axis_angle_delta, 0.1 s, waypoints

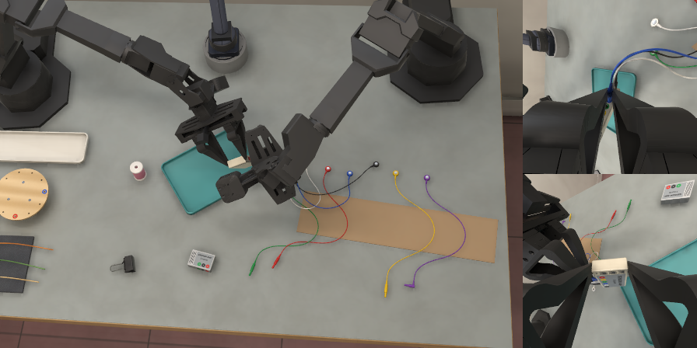R 338 33 140, 49 44 -75, 5 -87 -48, 39. L 334 84 121, -56 -25 -79, 71 34 -62, 5. Camera 1062 192 1541, -44 -7 -90, 2 100 -9

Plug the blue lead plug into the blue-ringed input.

right position: 0.1 0.0 0.0; rotation: 0.31 0.64 -0.71 0.8; gripper: 3.5
left position: 0.0 -0.1 0.0; rotation: 0.90 0.32 -0.30 0.2; gripper: 0.0
